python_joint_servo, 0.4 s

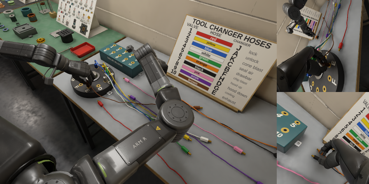R joints 91 25 -82 72 52 -76 61, 670 -146 58, 0 0 -100, 98 -21 0, 15, tips 15 32 124, 24 61 126, 6 62 125, -10 40 67, -21 39 60. L joints 98 52 -91 125 64 -55 20, 458 110 75, 26 10 -96, -54 84 -6, 6, tips 14 -35 125, 25 -57 126, 6 -55 125, -10 -43 56, -22 -42 51. Torso joints 236. Base. Camera 53 -390 645, 60 33 -73, 49 -87 0
right.servo_j([1.583, 0.441, -1.424, 1.265, 0.907, -1.321, 1.073])
right.gripper.move(0.015)
right.move_thumb(0.015, 0.032, 0.124)
right.move_index(0.024, 0.061, 0.126)
right.move_middle(0.006, 0.062, 0.125)
right.move_ring(-0.010, 0.040, 0.067)
right.move_little(-0.021, 0.039, 0.060)
left.servo_j([1.712, 0.911, -1.597, 2.188, 1.109, -0.968, 0.355])
left.gripper.move(0.006)
left.move_thumb(0.014, -0.035, 0.125)
left.move_index(0.025, -0.057, 0.126)
left.move_middle(0.006, -0.055, 0.125)
left.move_ring(-0.010, -0.043, 0.056)
left.move_little(-0.022, -0.042, 0.051)
torso.move(0.236)
base.move(0.000, 0.000, 0.000)

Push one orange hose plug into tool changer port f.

right.servo_j([1.532, 0.443, -1.434, 1.250, 0.883, -1.258, 1.055])
right.move_thumb(0.015, 0.031, 0.124)
right.move_index(0.024, 0.062, 0.126)
right.move_little(-0.021, 0.040, 0.060)
left.servo_j([1.692, 0.912, -1.628, 2.183, 1.069, -0.940, 0.366])
left.gripper.move(0.000)
left.move_thumb(0.017, -0.054, 0.118)
left.move_index(0.022, -0.046, 0.122)
left.move_middle(0.006, -0.047, 0.121)
left.move_ring(-0.011, -0.042, 0.056)
left.move_little(-0.021, -0.041, 0.052)
torso.move(0.237)
